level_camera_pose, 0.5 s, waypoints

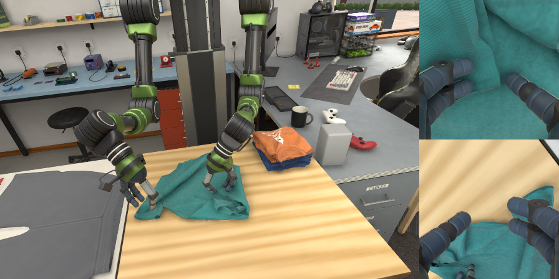R -216 498 465, 12 99 -7, -85 14 51, 35, tips 0 -27 145, 12 26 146, -12 26 146. L -7 610 618, -3 100 -2, -92 -3 -40, 30, tips 0 24 145, 12 -23 146, -12 -23 147. Base. Camera 632, -4 55 84, 100 7 0
R446624366512599493415514551035t500500500i500500500m500500500 L498652404497600498408497460030t500500500i500500500m500500500 B500500500

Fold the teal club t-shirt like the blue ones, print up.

R446624366512599493415514551036t500499500m500501500 L500653405497600498408497460020t500495500i500504500m500505500
